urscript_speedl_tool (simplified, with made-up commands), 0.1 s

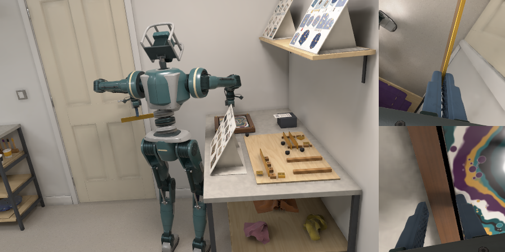R 259 720 2250, 1 100 -1, -5 -1 -100, 38. L -488 657 2284, 0 100 0, -26 0 97, 4. Base. Camera 770, -3 33 94, 99 11 0

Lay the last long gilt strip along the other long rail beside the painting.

right: speedl(in_tool([0.039, 0.162, -0.080, 0.02, 0.02, -1.23]), a=5)
right: rq_move(213)
left: speedl(in_tool([-0.167, 0.025, 0.001, 0.00, -0.01, 0.72]), a=5)
left: rq_move(254)
set_base([0.000, 0.000, 0.00])
